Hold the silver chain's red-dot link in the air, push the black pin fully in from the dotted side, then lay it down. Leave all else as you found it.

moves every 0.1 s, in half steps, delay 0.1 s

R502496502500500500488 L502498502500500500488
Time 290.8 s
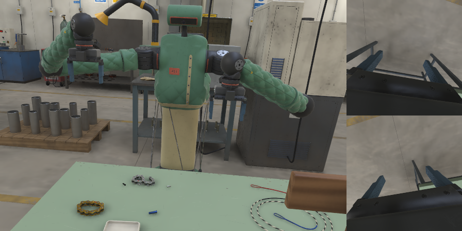C518 R417548497500600500600500491110e342545583 L559575480500600500600500491110e661569535

R508500496500504500500e507496486 L500496498500496504500e500494498
R519504485500512500465e509484480 L499496490499488510463e512480503
R530510472500522500500e516474471 L499496480497478518500e522468507
R540516460500532500463e520464461 L496496472497470524460e523474511
R551522449500542500500e529456452 L492494463496462530464e519498515
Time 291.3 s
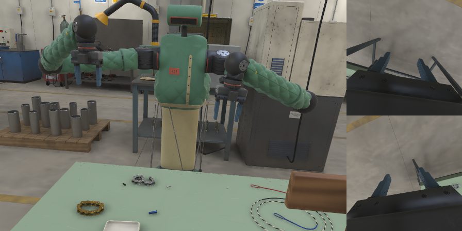C518 R421550492500600501598500479064e343541581 L558575477491600498600509504062e664565537

R562526437498548500468e537448440 L489494455496456538466e505508510
R566530430498554500500e548462431 L489494449497450544500e511540523
R568530426498556500500e559488421 L491492447501450546500e507548522
R570532428498556500500e565508420 L489492449507452546500e503548520
R568532430498556500500e567516420 L487488449509454547500
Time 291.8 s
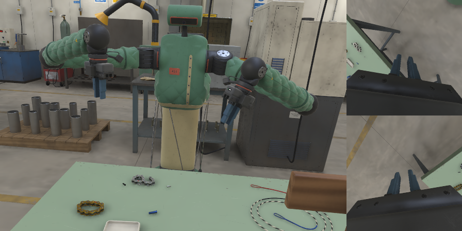C518 R440560471500600501573501432022e356531562 L554574462455589487576545548018e670571543

R566532428498556500500e571518422 L487488451511454549500
R566532430498556500500e572514426 L489488451513456549500
R568532428498556500500 L489488449517460551500
R568530428498556500500 L487486449523464553500
R566532428498556500500 L489488449525468554500
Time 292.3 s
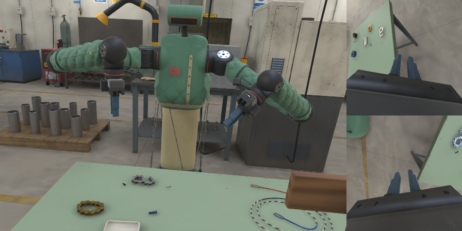C518 R458569451500600501528501404022e374534544 L551571447427564476525558577018e669583548

R566532430498556500500 L489486451525470554500
R566534430498556500500 L489484453527472554500
R564532430498554500500e595514441 L491484453529476554500
R564532430498554498500 L491486451531482554500
R566530430498556500500 L491486451535486556500
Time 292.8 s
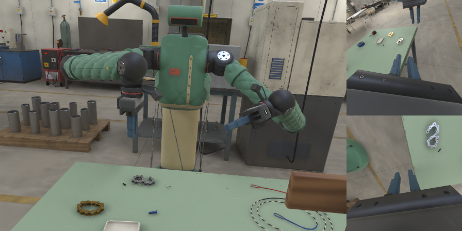C518 R474578432499600501481500402022e392536532 L550568435411533470483539591018e663596550

R560530435498552500500 L490484457531490552500
R549524447498542500500 L494488466526492542500e442542493
R538518460498534500500 L493488474520494533500e450532493
R528512472498524500500 L495488482515494525500
R515508483498514500500 L497496490509496517500
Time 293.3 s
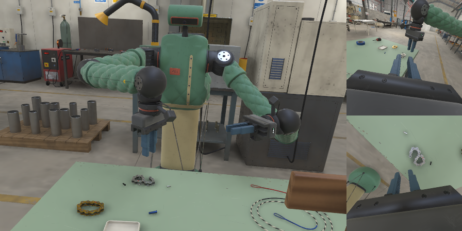C518 R489586416499600501442500419022e417539521 L548566424406502466466502594018e649610550

L498494496
R500498502
hold
hold
hold
L498496504
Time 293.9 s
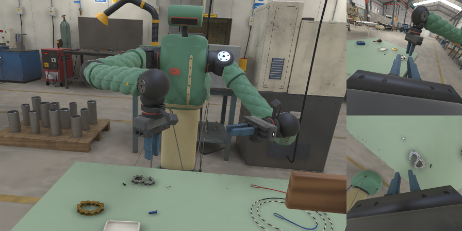C518 R490586415499600500440500420022e418539520 L548565423406500466466500594018e648611550

R496494504 L496494504
L496492504
hold
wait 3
R498496504
hold
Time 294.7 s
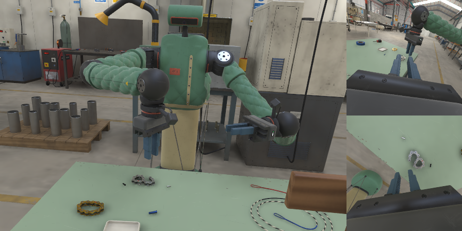C518 R490586415499600500440500420022e418539520 L548565423406500466466500594018e648611549

hold
hold
R496500498496500494494
R492504494495500490500
R487508489491500487500
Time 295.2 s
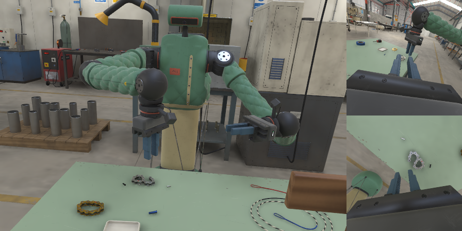C518 R489587415503600498440500420018e416541521 L548565423406500466466500594018e648611549

R487510483487500483500
R481514477483498477500
R479516475482498473500
R478520473480498471500
R480516473480498471500e477544517
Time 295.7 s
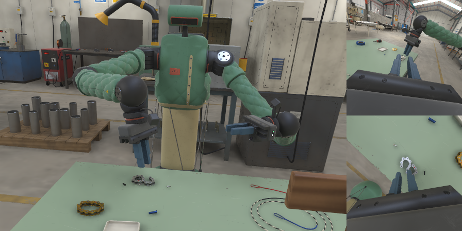C518 R484591408524596483441501419016e406550526 L548565423406500466466500594018e648611550

R481512477481500475500
R483508481485500479500
R487506485489498483500
R490506491491498489500
R496500498494500496500
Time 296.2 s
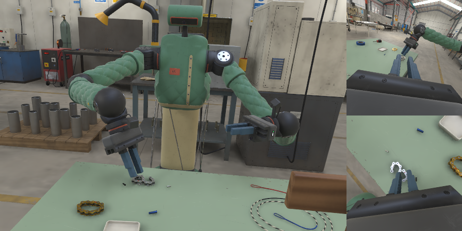C518 R481594402540587473443501418016e400557530 L548565423406500466466500594018e648611550

hold
R498496502
hold
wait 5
R500506502
R502514502
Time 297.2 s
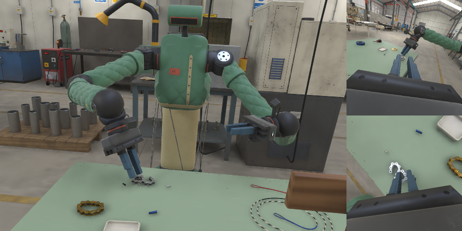C518 R481595402541587471442500418016e399558530 L548565423406500466466500594018e648611550

R500514502500498498500
R500508502
R500504502
R500502502
hold
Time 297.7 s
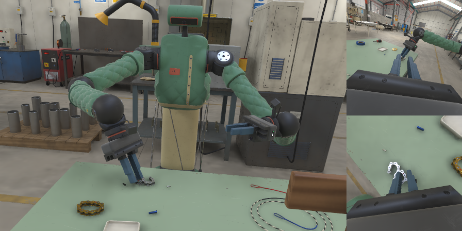C518 R481599402542586472443501418016e400560531 L548565423406500466466500594018e648611550

hold
R498498502
hold
R498496504500500500484
R500496504
hold
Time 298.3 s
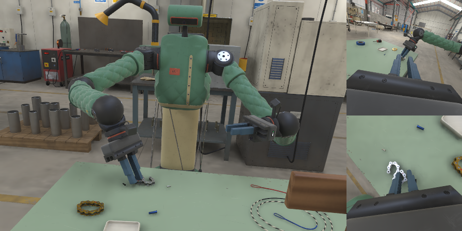C518 R481599402542586472443501418016e400561531 L548565423406500466466500594018e648611550

hold
hold
hold
R498496498498502500500
R498496494498504500500
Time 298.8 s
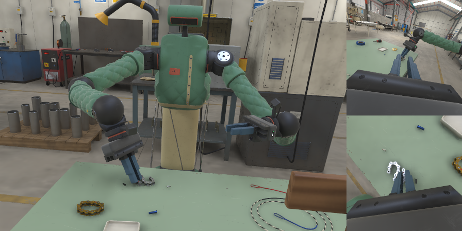C518 R481599402541586471443500418008e400561531 L548565423406500466466500594018e648611550

R498496492500506500500
R501496488500506500500
R503496484500508500500
R503496482500508500500
R505496484500508500500
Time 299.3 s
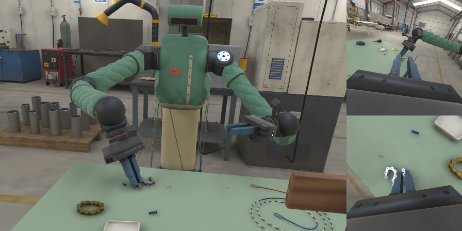C518 R482599397540586469438501422008e404560529 L548565423406500466466500594018e648611550

R507496486500506500500
R504496492500504500500
R502496496498504500510
R500496498498502500508
hold
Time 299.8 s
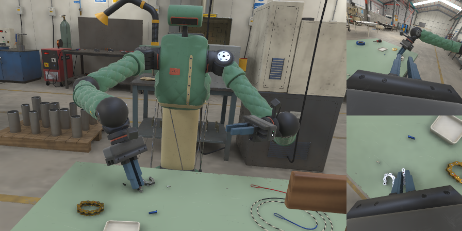C518 R483599395538586467435500424010e406559527 L548565423406500466466500594018e648611550

hold
hold
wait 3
R498486504500500500503
R498480504502500502500
R498484504509500511500
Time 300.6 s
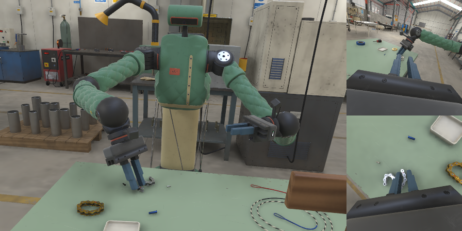C518 R483598395538586467435500424016e406559527 L548565423406500466466500594018e648611550

R498494504519500519500e566460468
R498496504523502525500
R496494506522502527500
R496496508522500527500
R494496506523500525500
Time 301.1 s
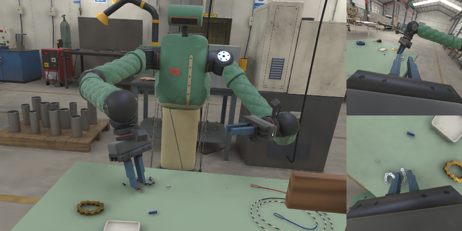C518 R483597395519597484434501425019e421547520 L548565423406500466466500594018e648611550

R496496508523502525500
R496494508521502525500
R498494508513500517500
L498496504
hold
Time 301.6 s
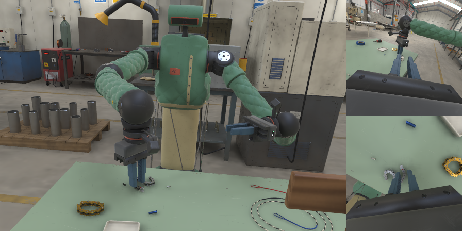C518 R482597396501600500433501426019e436542516 L548565423406500466466500594018e648611549

R496496504 L496496502
hold
R502496504 L500496502
hold
hold
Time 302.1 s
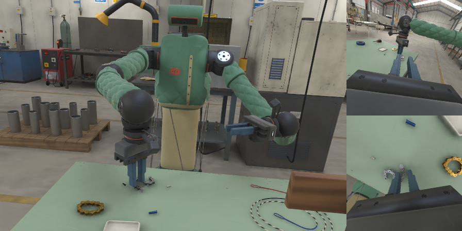C518 R482597396500600500433500425019e437542516 L548565423406500466466500594018e648611550

hold
R498506506500502500500
R498516506
R498520506498502500500
R498514504
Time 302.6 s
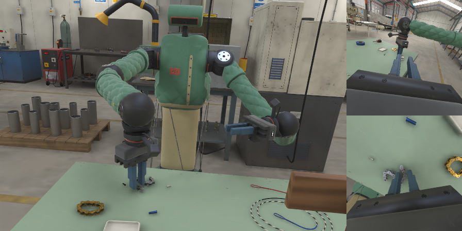C518 R482600396500600500433500426019e436543516 L548565423406500466466500594018e648611549

R498510504
R500504504
R500500506
hold
hold
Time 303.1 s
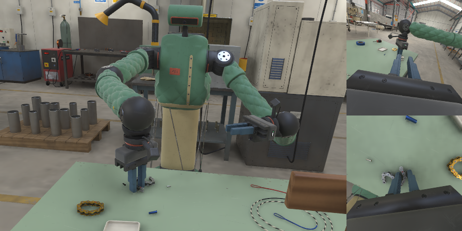C518 R482601396500600499432500426018e436544516 L548565423406500466466500594018e648611550

R498498504500500500481
hold
hold
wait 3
R500490506 L492494502
R500482506 L486492497
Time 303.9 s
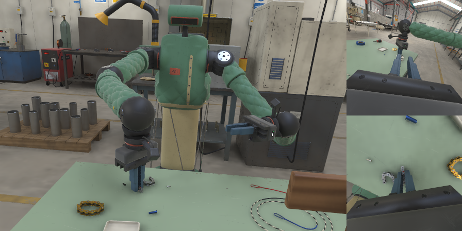C518 R482601396500600500432500426008e436544516 L548565423406500466466500594018e647610549

R502468508500496500500 L478490495
R503454514500490500500 L472490494
R507438518500476500500e518474495 L468488492
R511428523500462500500e514468497 L465488490
R515420525500454500500e516468495 L465488490
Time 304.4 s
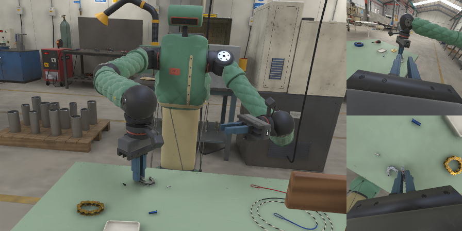C518 R483590399500600499443499418008e431538517 L541563421406500466466500594018e643609545

R518422527502454500500e520472497 L468492492
R526426528502454500500e526476495 L472496494
R537436526500456498500e531476492 L476494495
R549446525500456498500 L476494495
R559456525500454500500 L476496495
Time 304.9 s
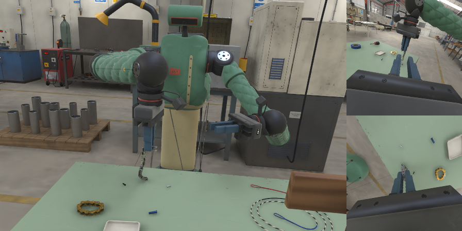C518 R491571405500600499483499401008e430529517 L534562418406500466466500594018e638608541

R571464524500454500500 L476496495
R577470522500456500500 L476496495
R569478518500462500500 L476496495
R557482515500468500500e563494492 L478496495
R541484514500474500500e552492493 L478496495
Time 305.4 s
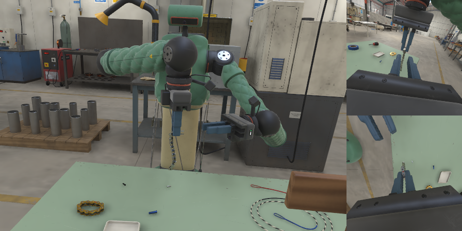C518 R511564410500600500523500403008e440526515 L527562416406500466466500594018e633608538

R527486512500482500500 L482496497
R514490507 L486496499
L490496499
hold
hold
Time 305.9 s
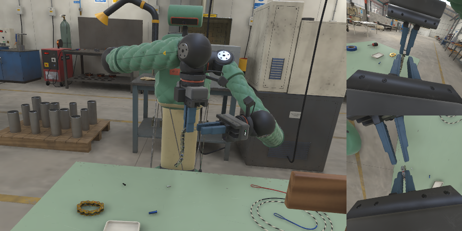C518 R516562412500600500534500406008e443525515 L524562414406500466466500594018e631608537

hold
hold
R498496504
hold
hold
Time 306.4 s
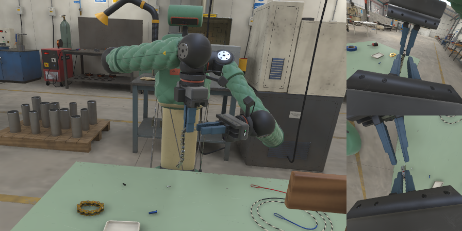C518 R516562412500600500534500406008e443525515 L524562414406500466466500594018e631608537

hold
hold
L492498500
L486498497
L482498497
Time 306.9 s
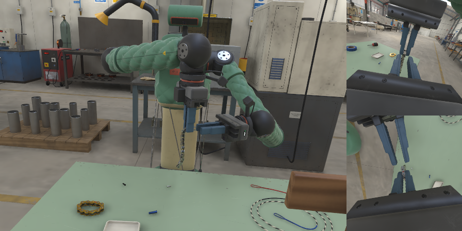C518 R516562412500600500534500406008e443525515 L523562414406500466466500594018e631608537

L482498497
L486496497
L490496497
L494496500
hold
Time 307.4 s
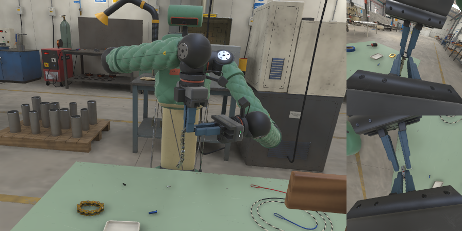C518 R516562412500600500534500406008e443525515 L520562412406500466466500594018e628607535

hold
hold
hold
L498494504
hold
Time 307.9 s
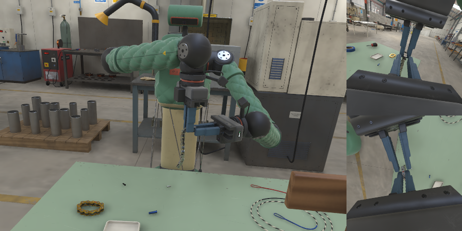C518 R516562412500600500534500406008e443525515 L519562413406500466466500594018e628607535

hold
hold
L500496502500500500482
hold
hold
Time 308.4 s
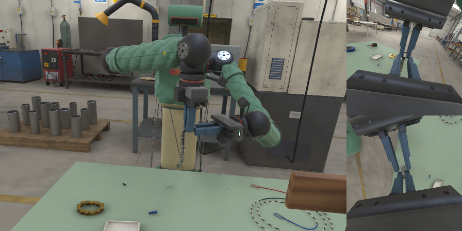C518 R516562412500600500534500406008e443525515 L520562413406500466466500594018e628607535

hold
hold
hold
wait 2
R498496502500498500510
hold
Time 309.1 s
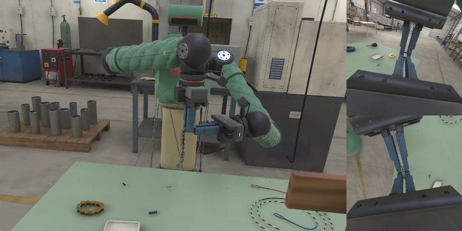C518 R516562412500600500534500406008e443525515 L520562413406500466466500594007e628607535

hold
hold
R498494504
R498488504
R496480502
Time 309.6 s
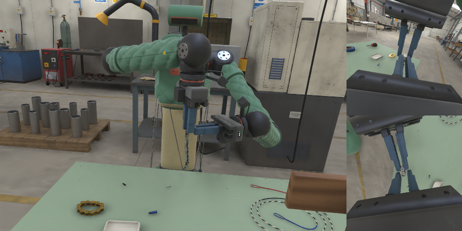C518 R516562411500600500534500406018e443525515 L520562413406500466466500594007e628607535

R494478502
R496482504
hold
R498496504
hold
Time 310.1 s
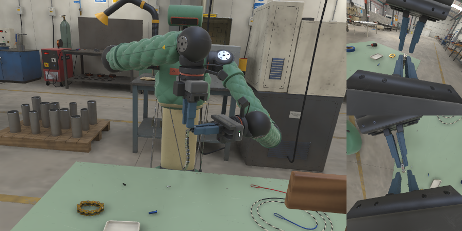C518 R515558411500600500534500406018e443523515 L520562413406500466466500594007e628607535

hold
hold
hold
hold
hold
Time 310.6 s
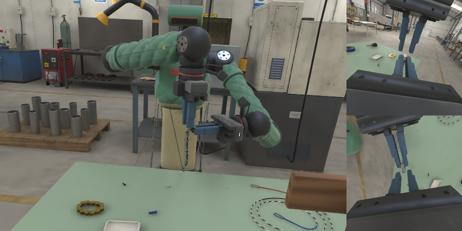C518 R515558411500600500534500406018e443523515 L520562413406500466466500594007e628607535

hold
hold
hold
hold
R490494501
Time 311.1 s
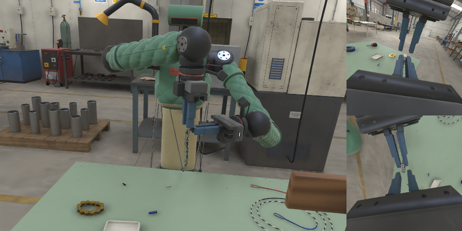C518 R515558411500600500534500406018e443523515 L520562413406500466466500594007e628607535

R482492497
R474496495
R468502494500496500496
R460508492500472500500
R455514489500446498500
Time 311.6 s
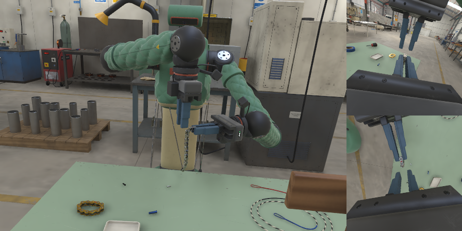C518 R509559409500600500538500408018e440523515 L520562413406500466466500594007e628607535

R453522489500432498500e506516498
R453530489500426500500e506514500
R453532489498426500500e504520498
R455534489498428500500e506524498
R453534489500428500500
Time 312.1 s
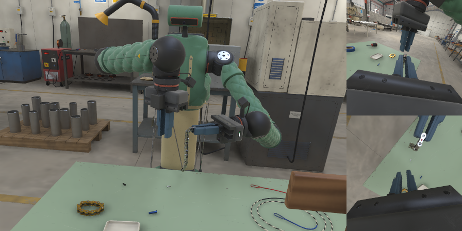C518 R497567405500600500587499450014e433527516 L520562413406500466466500594007e628607535

R453534489500428500500
R454534491500428500500
R452536491500426500500
R453534489498426500500e516520495
R454534491498428500500e518516495
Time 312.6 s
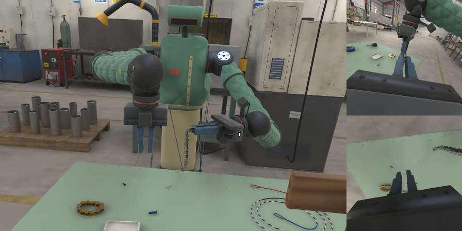C518 R484577401501600500598499518014e429532517 L520562413406500466466500594007e628607535

R460536494500428500500e522522497
R466540494500432500500
R472542494498454500500
R480542497498478500500
R488540501500492500500
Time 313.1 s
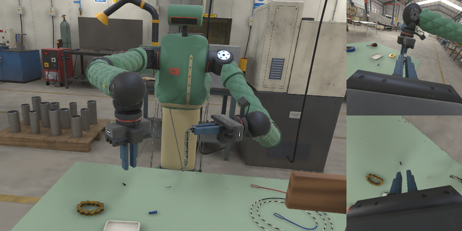C518 R475588399501600500575500566014e427536518 L520562413406500466466500594007e628607535

R494534502
R496524504
R498516504
R498508504
hold
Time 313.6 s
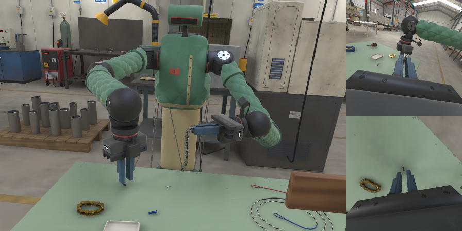C518 R474597398501600500573500569014e427541518 L520562413406500466466500594007e628607535

hold
hold
hold
hold
R500496504
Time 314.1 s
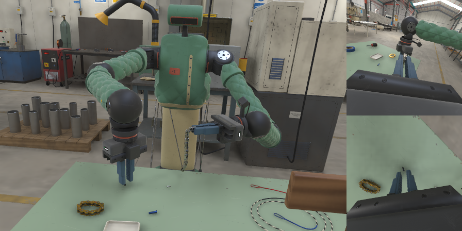C518 R474597399500600500573500569014e427541518 L520562413406500466466500594007e628607535

hold
hold
hold
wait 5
R498504502500496500500
R498512502
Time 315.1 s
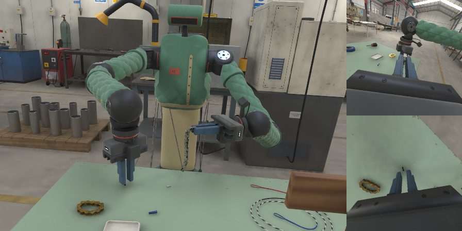C518 R474598398500600500572500570014e427541518 L520562413406500466466500594007e628607535

R498512504500498502500
R498508504
R500504504
R500502504
hold
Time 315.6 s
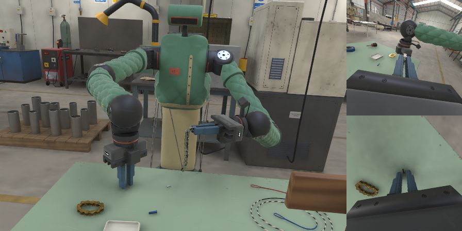C518 R474601398499600500571500570014e427543518 L520562413406500466466500594007e628607535

R498498502
hold
hold
hold
R498496504500500498494
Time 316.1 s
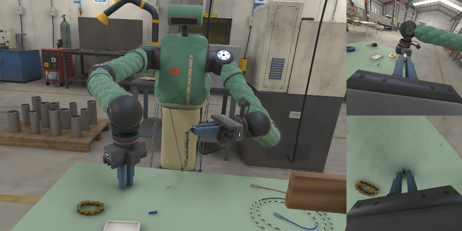C518 R474601398499600500571500570014e428543518 L520562413406500466466500594007e628607535

hold
hold
hold
hold
hold
R500496504498500500494
